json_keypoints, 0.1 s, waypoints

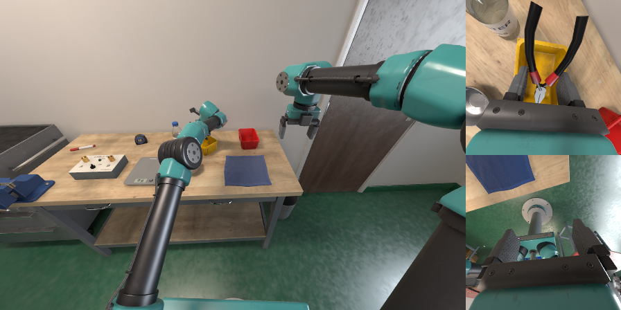R 553 -215 1214, 0 0 -100, 0 -100 0, 94. L 904 224 1016, 35 39 -85, 73 -68 -1, 52. Camera 56 2 1512, 78 2 -63, 3 -100 0
{"right": {"points": [552.9, -214.9, 1334.1, 552.9, -157.9, 1214.1, 552.9, -271.9, 1214.1]}, "left": {"points": [861.5, 178.0, 1118.5, 930.4, 199.9, 1016.2, 877.7, 249.0, 1016.6]}}

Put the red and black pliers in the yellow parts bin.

{"left": {"points": [858.6, 174.1, 1081.2, 923.9, 199.3, 978.9, 878.4, 241.8, 979.3]}}
